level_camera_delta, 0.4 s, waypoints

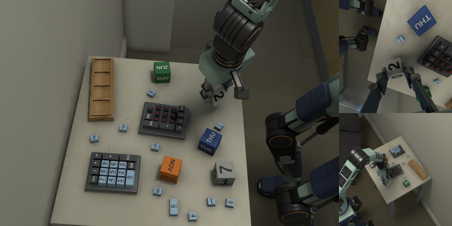R 158 736 598, 3 96 26, -83 17 -53, 39. Camera 800, 5 81 58, 100 -6 0

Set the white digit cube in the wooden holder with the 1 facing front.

R497501504475487479491
